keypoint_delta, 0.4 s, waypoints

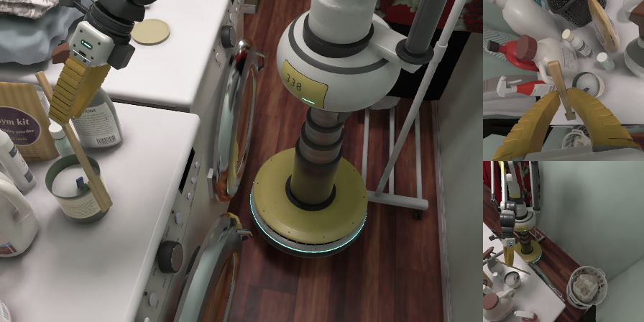R -289 567 511, -54 76 -37, 20 54 82, 14. Camera 1812, 0 80 60, 100 0 0

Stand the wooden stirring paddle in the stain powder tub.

R480479487495490494477479491
